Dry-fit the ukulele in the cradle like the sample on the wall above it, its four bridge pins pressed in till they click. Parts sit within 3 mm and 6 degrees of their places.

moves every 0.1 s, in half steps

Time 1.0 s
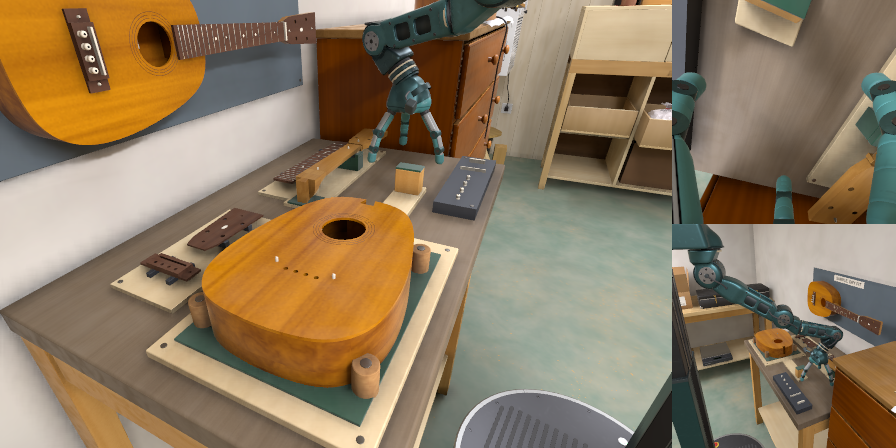C529 R540574460500600500420500560148t500416653i573542653m427542653e568492426

hold
R485488507504500502500t500506500i495497500m505497500
R462468517507498507500t500512500i490494500m510494500
R441450529513498511500i490494500m510494500
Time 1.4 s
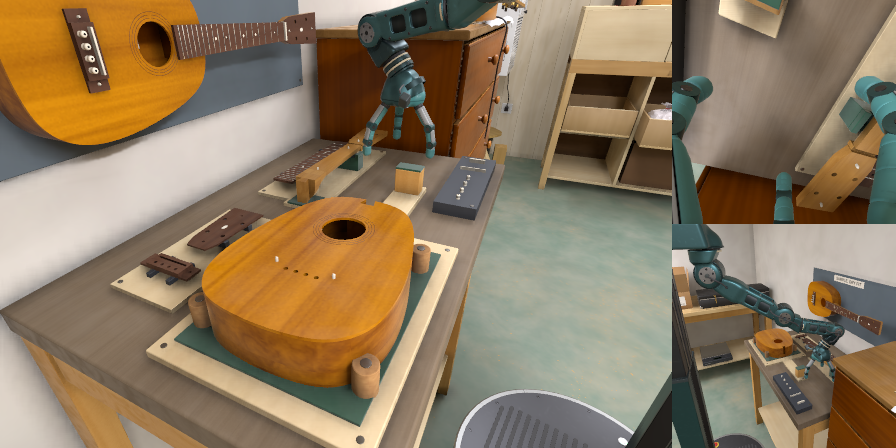C529 R534569463497600504420495559135t500424653i566538653m434538653e567490426

R428438538519502514500t500509500i491495500m509495500
R420428543525510514500t500506500i491495500m509495500
R420422545531520517500t500505500i491495500m509495500
R427424548534534521500t500505500i491495500m509495500
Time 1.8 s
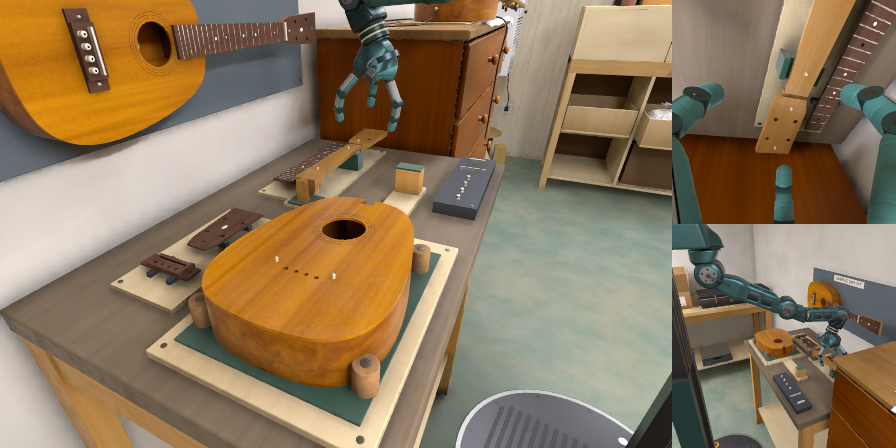C529 R517553473487596525429473564113t500433653i555532653m445532653e561483426

R440428547536546523500t500507500i491495500m509495500
R460434543532556523500t500508500i491495500m509495500
R481446534528560525500t500508500i490494500m510494500
R498458526522564524500t500508500i490494500m510494500
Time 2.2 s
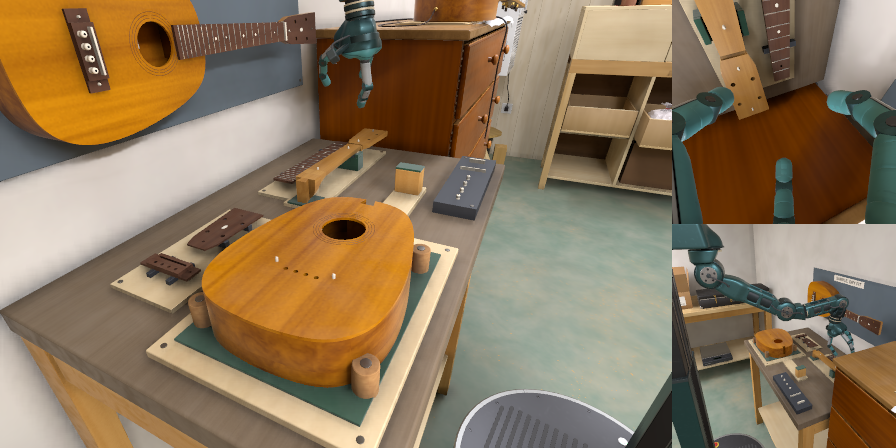C529 R509540482488584553467447578091t500442653i545526653m455526653e560486423

R513466517518566524500t500508500i491495500m509495500
R527476508512566523500t500508500i496497500m504497500
R536484499508566525500t500508500i497498500m503498500
R543488494504568524500t500501500
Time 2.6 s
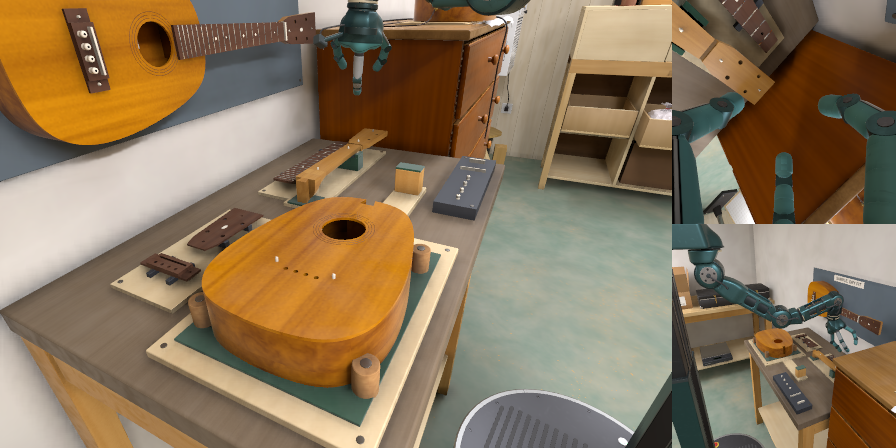C529 R516534484503579562519439577075t500451653i538522653m462522653e565494420

R549494486500568524500t500506499i489494498m511494498
R552498479496568524500t500503500i499500500m501500500
R555502471494568526500t500505500
R556504463492566525500t500503500
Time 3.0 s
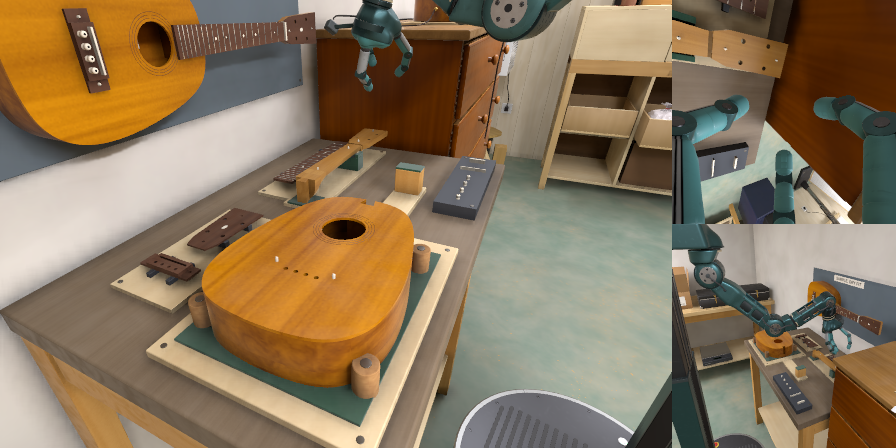C529 R528534478517583553565450557068t500455653i536521653m464521653e572503417

R556508457488566525500
R556508453484566527500
R555508449482564526500
R551506446482564526500
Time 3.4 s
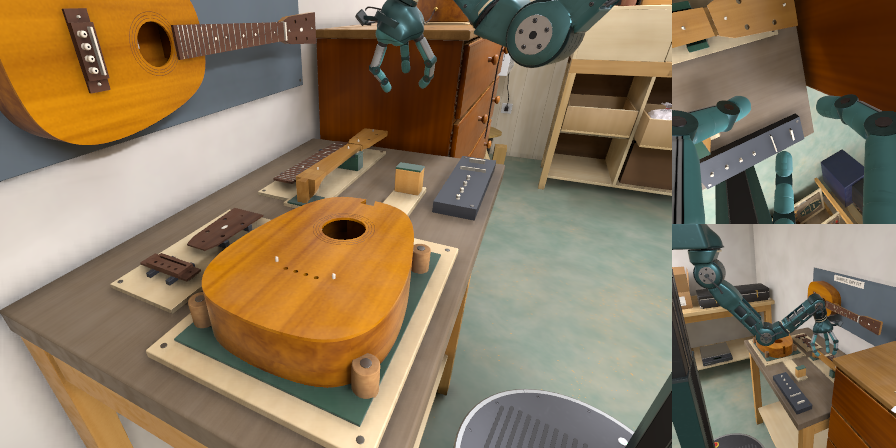C529 R540536467521592533593471522069t500457652i537521653m463521653e581512412

R547504444479564528500
R545500444477562528500
R541498441475560528500
R535494447477554528500
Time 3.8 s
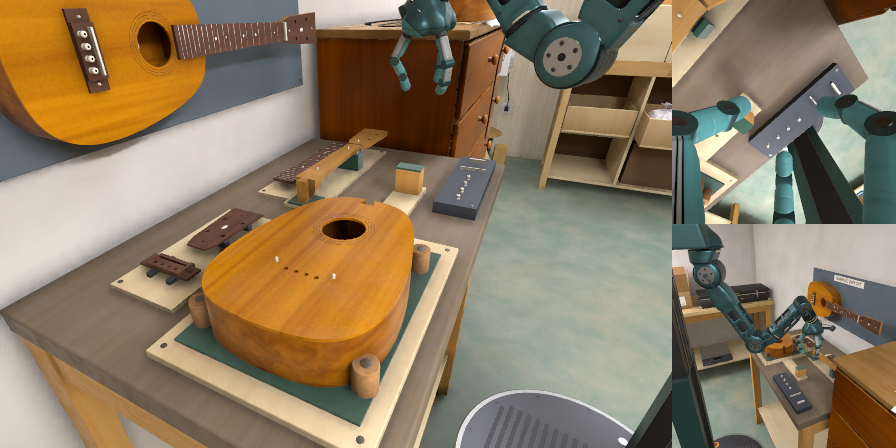C529 R549536454509599509598493479069t500457652i537521653m463521653e592519406

R528492458480544524500
R518494474487528515500
R507498491493512505500
hold
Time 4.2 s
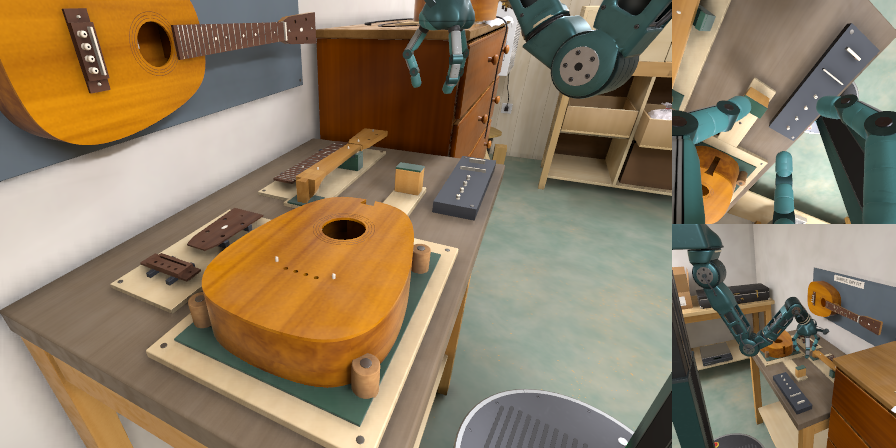C529 R552535449499600500593501463069t500457652i537521653m463521653e597522402

hold
hold
hold
hold
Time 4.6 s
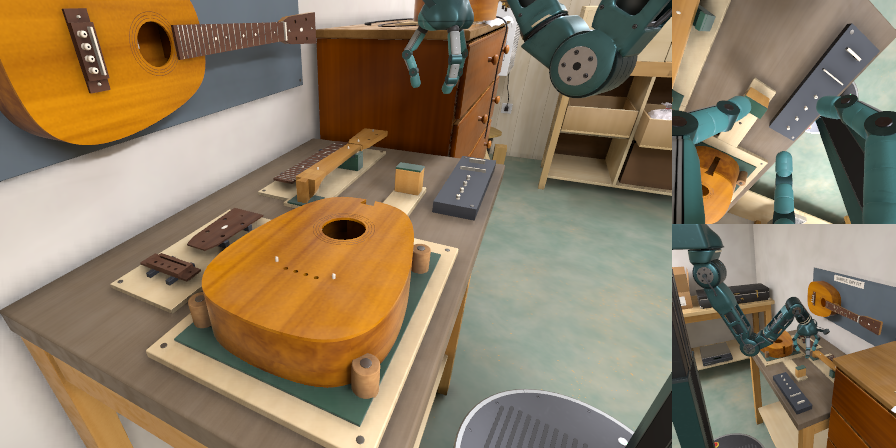C529 R552535449500600500593500463069t500457652i537521653m463521653e597522403

B500500502
B500500508
B500500516
B500500524
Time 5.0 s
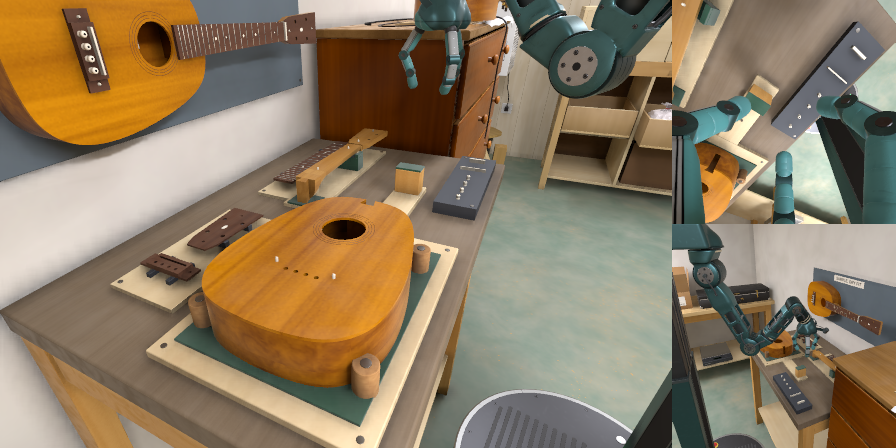C529 R550535446500600500594500466069t500457652i537521653m463521653e596522402

R498500498 B500500531
B500500538
B500500545
B500500551
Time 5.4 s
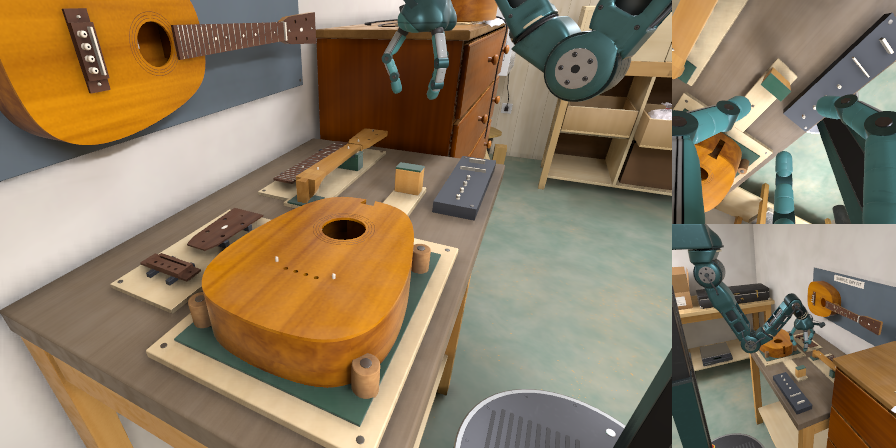C529 R540535435500600500597500478069t500457652i537521653m463521653e592522397

B500500557
R500500498 B500500563
B500500567
B500500571
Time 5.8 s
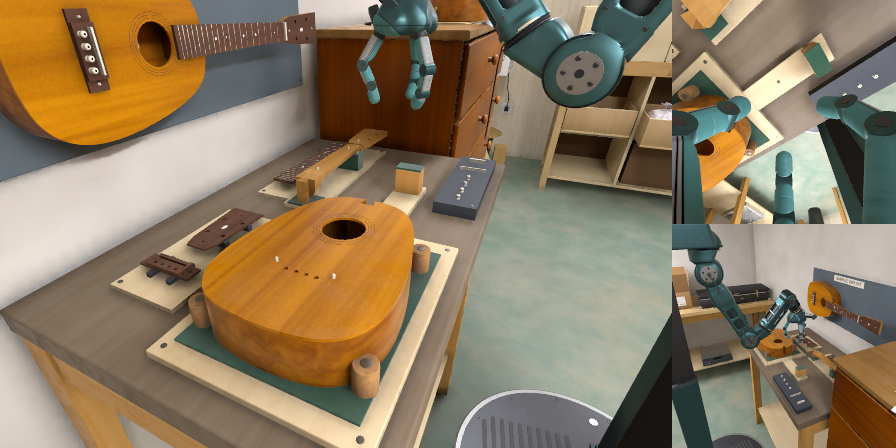C529 R527535415500600500600500497069t500457652i537521653m463521653e586522389

B500500575
B500500578
B500500580
B500500581
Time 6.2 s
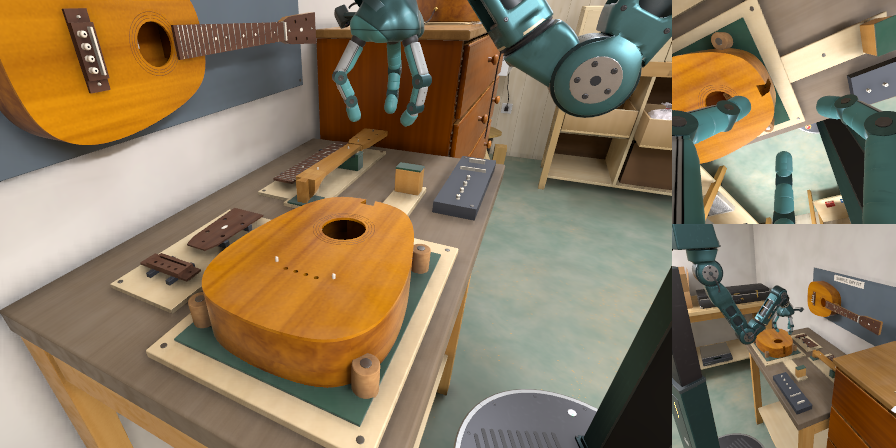C529 R518535389500600500598500521069t500457652i537521653m463521653e581522377

B500500583
B500500583
B500500582
B500500580
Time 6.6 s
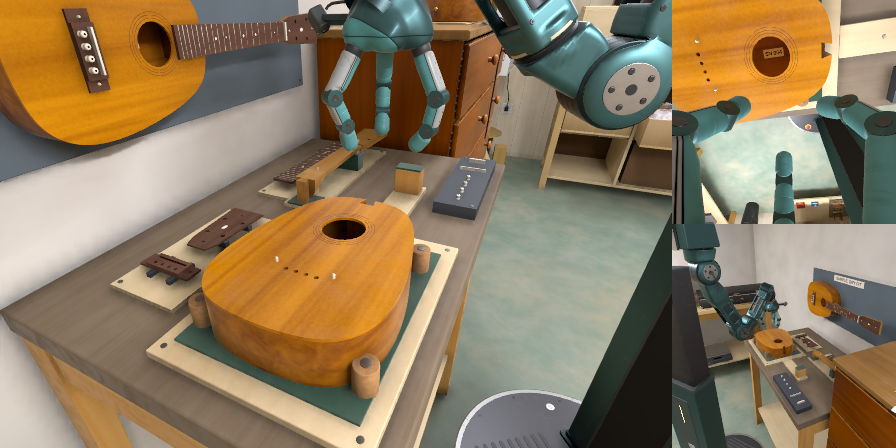C529 R515535359500600500589500545069t500457652i537521653m463521653e579522364

B500500578
B500500575
B500500571
B500500566
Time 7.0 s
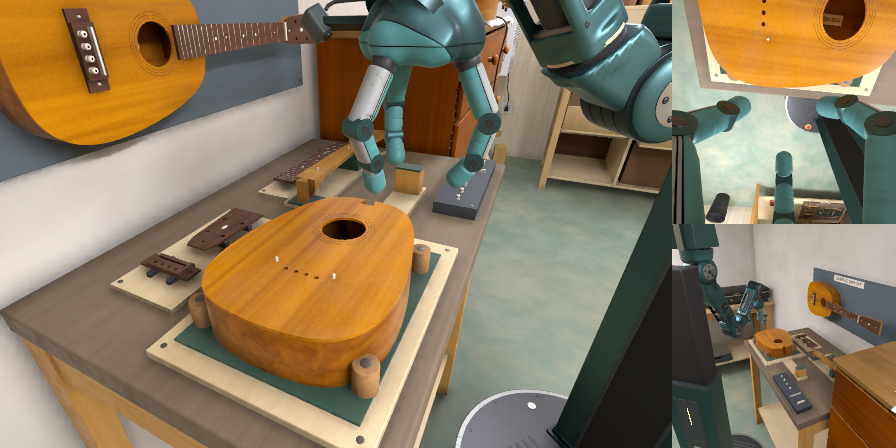C529 R519535333500600500577500564069t500457652i537521653m463521653e581522352

B500500562
B500500557
B500500551
B500500544
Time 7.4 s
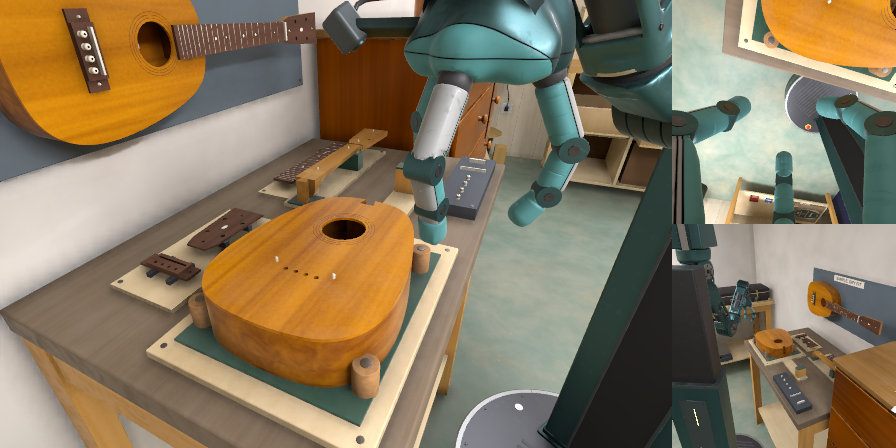C529 R526535314500600500565500576069t500457652i537521653m463521653e583522343

B500500537
B500500530
B500500523
R498500502 B500500516
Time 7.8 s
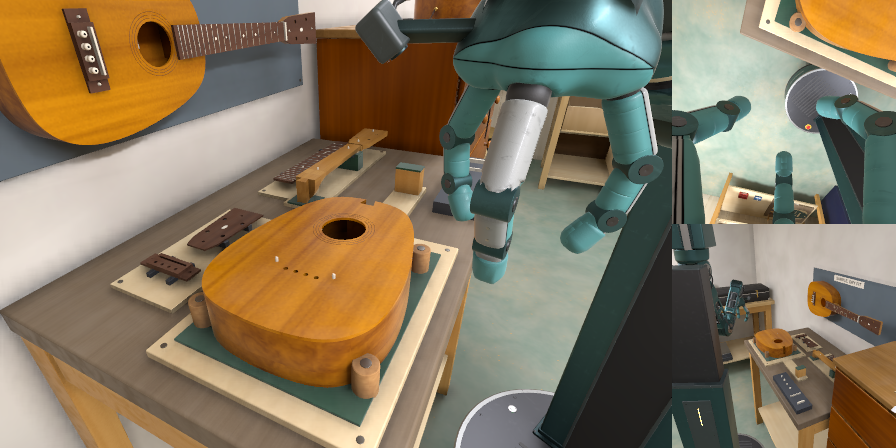C529 R531535305500600500558500581069t500457652i537521653m463521653e586522338

B500500508
B504500507
B515500519
B529501537
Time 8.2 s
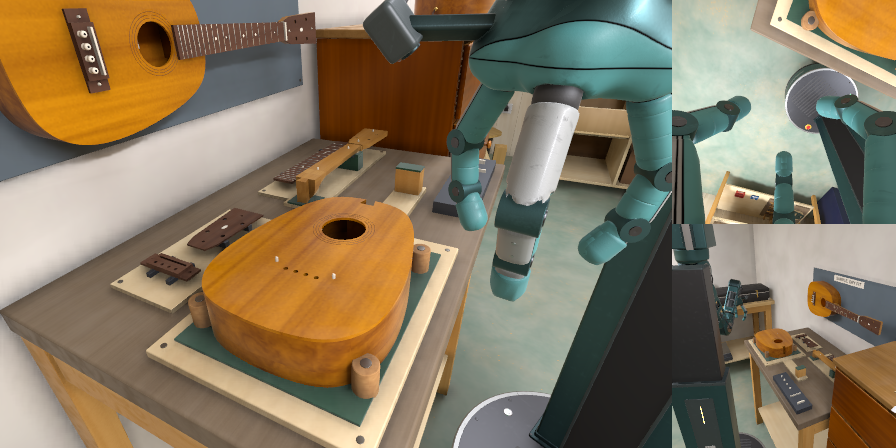C529 R531534299500600499554501584069t500457652i537521653m463521653e584522335

R495504491 B540502552
B546502558
B545502556
B538502549
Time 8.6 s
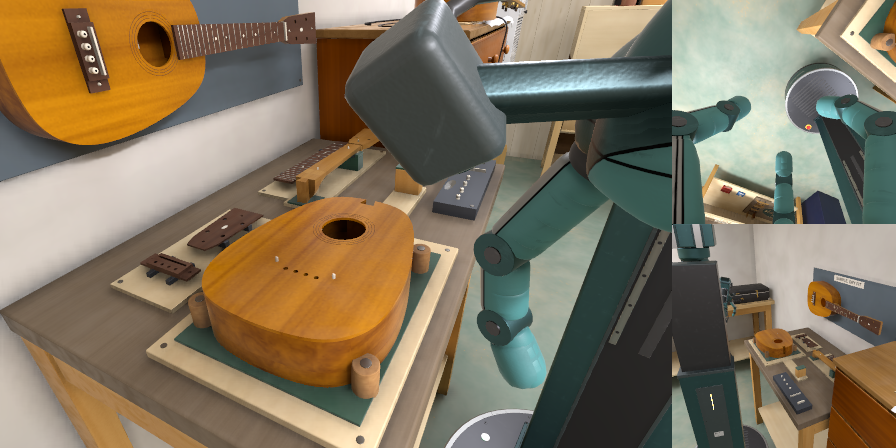C529 R528535266500600500539500592069t500457652i537521653m463521653e577522314

B526501535
B512500516
R505494512 B503500498
B503500483
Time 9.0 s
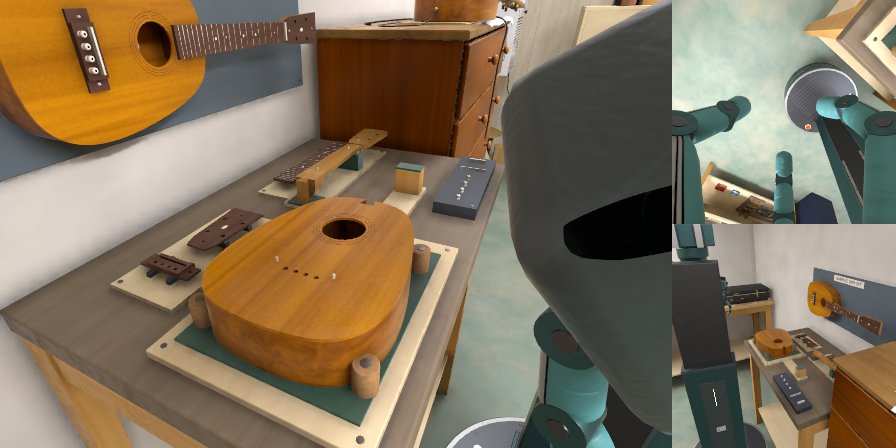C529 R529535260500600500536500593069t500457652i537521653m463521653e574522305

B506500470
B509500458
R495504493 B512500448
R496502498 B514500440
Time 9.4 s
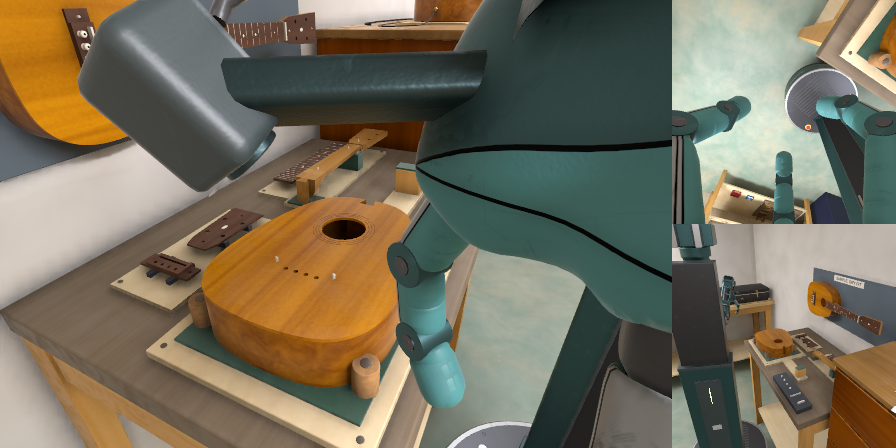C529 R516535269500600500548500588069t500457652i537521653m463521653e568522307

B516499433
B517499427
B517499425
R498500500 B517499425
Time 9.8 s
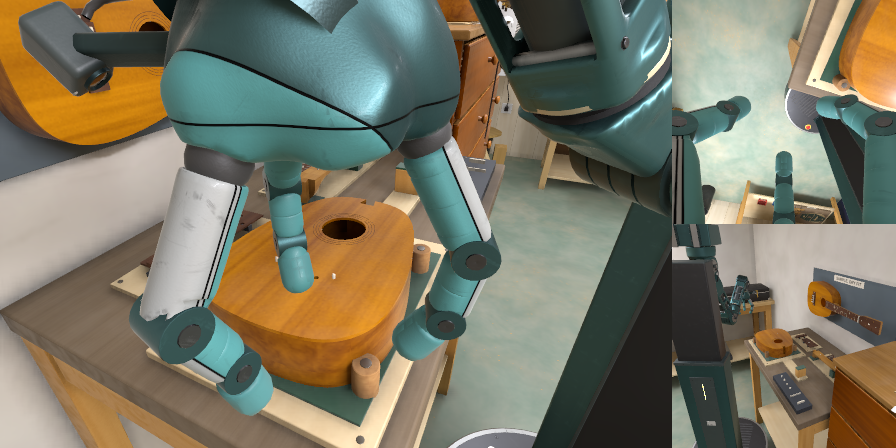C529 R497535287500600500566500575069t500457652i537521653m463521653e557522313

B516499427
B515499431
B514499438
B513499447
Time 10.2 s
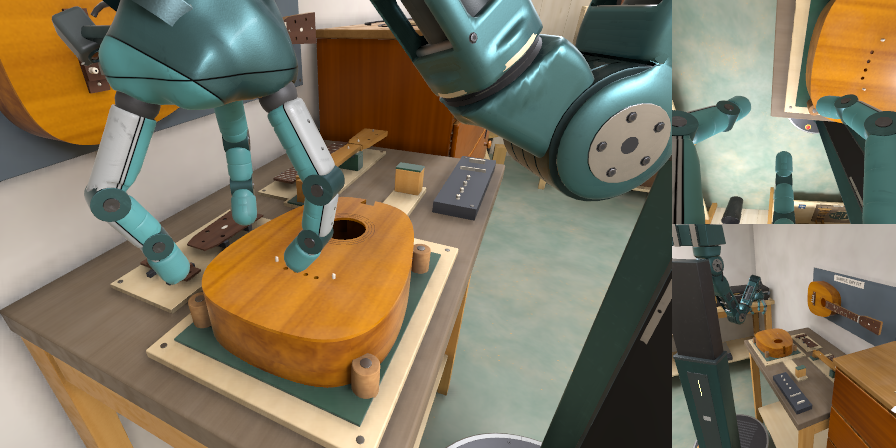C529 R484535307500600500580500560069t500457652i537521653m463521653e547522320

B510500457
R502500498 B507500469
B504500481
hold
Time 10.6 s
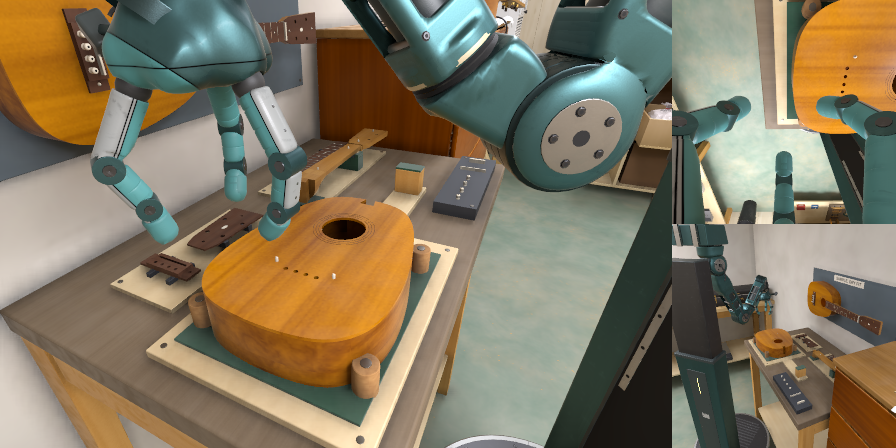C529 R479535315500600500585500553069t500457652i537521653m463521653e543522324

R502498498
hold
hold
hold
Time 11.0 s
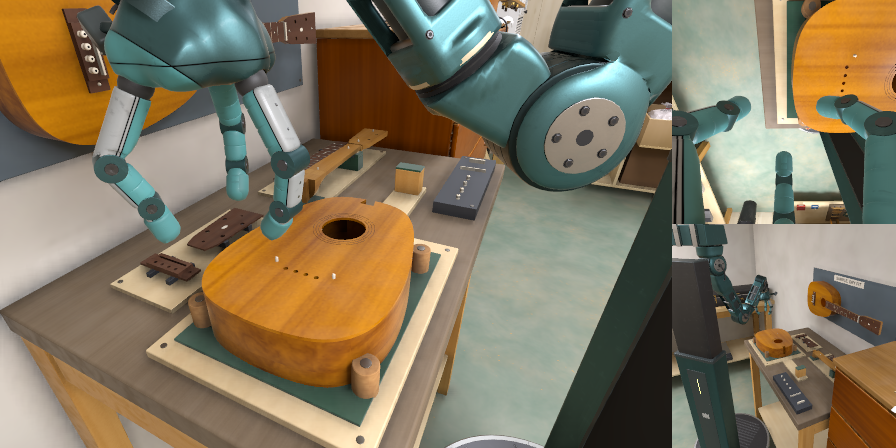C529 R480535315500600500585500553069t500457652i537521653m463521653e543522324

hold
hold
hold
hold
R500510500e500512500
